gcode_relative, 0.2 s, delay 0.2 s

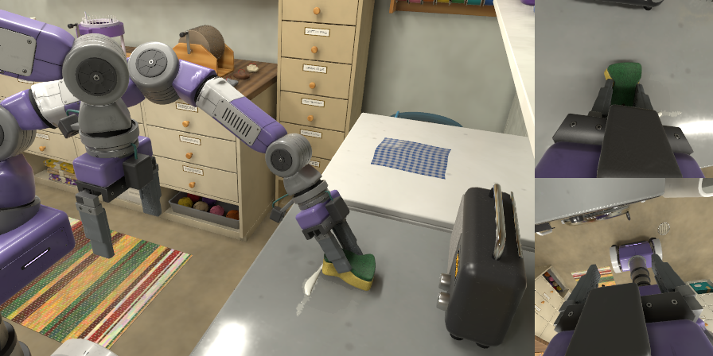R 424 67 199, 0 0 -100, 0 -100 0, 94. L 695 315 35, 61 -15 -78, -19 -98 4, 39. Camera 793 -295 553, -34 80 -50, 92 40 0

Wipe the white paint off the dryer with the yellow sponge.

T2 G91 G1 X0.3 Y5.8 Z-14.0 A0.0 B0.0 C0.0 S37.4
